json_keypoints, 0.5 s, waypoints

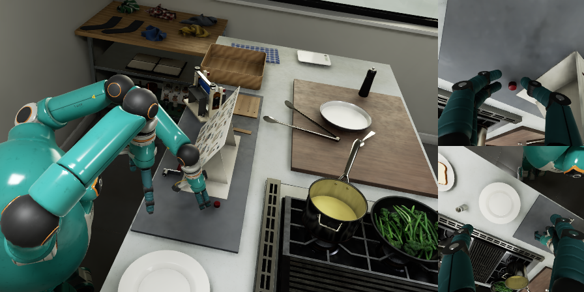R 277 -265 405, 0 0 -100, 0 100 0, 126, tips 0 -75 146, 12 74 147, -12 74 147. L 521 -65 79, 26 2 -96, -6 100 1, 32, tips 0 25 145, 12 -23 147, -12 -24 147. Base. Camera 150 -930 1078, 34 71 -62, 93 -35 10
{"right": {"points": [277.0, -265.4, 525.3, 277.3, -338.1, 405.0, 277.5, -192.0, 405.6], "thumb": [0.0, -74.9, 145.6], "index": [11.5, 73.6, 146.7], "middle": [-11.5, 73.6, 146.7]}, "left": {"points": [488.9, -67.5, 194.6, 518.9, -39.1, 79.0, 522.2, -90.6, 78.7], "thumb": [0.0, 25.1, 145.4], "index": [11.5, -23.5, 146.5], "middle": [-11.5, -23.9, 146.5]}, "base": [0.0, 0.0, 0.000]}

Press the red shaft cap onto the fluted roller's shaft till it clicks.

{"right": {"points": [277.3, -265.5, 525.1, 277.5, -338.0, 404.8, 277.7, -191.9, 405.4]}, "left": {"points": [537.3, -71.5, 171.7, 568.6, -43.0, 56.4, 571.5, -95.0, 56.1], "thumb": [0.0, 25.1, 144.7], "index": [11.5, -23.8, 146.6], "middle": [-11.5, -24.2, 146.6]}, "base": [0.0, 0.1, 0.000]}
